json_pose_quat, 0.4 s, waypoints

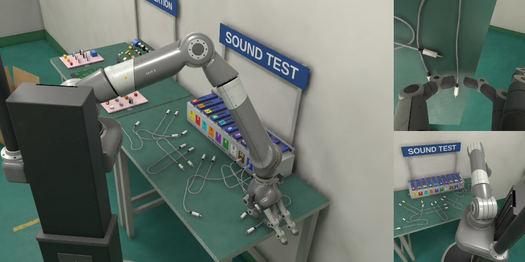R 73 -592 829, -4 -5 -100, -69 -72 7, 16, tips 0 -21 158, 30 122 159, 0 19 160, -30 125 157. Base. Camera -973 -443 1912, 82 7 -57, 9 -100 1
{"arm": {"position": [0.073, -0.592, 0.829], "rotation": [0.033, 0.927, -0.375, -0.011], "gripper": 0.016, "thumb": [0.000, -0.021, 0.158], "index": [0.030, 0.122, 0.159], "middle": [0.000, 0.019, 0.160], "ring": [-0.030, 0.125, 0.157]}, "base": [0.000, 0.000, 0.000]}

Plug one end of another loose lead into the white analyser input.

{"arm": {"position": [0.095, -0.568, 0.884], "rotation": [0.035, 0.974, -0.222, -0.008], "index": [0.030, 0.126, 0.156]}}
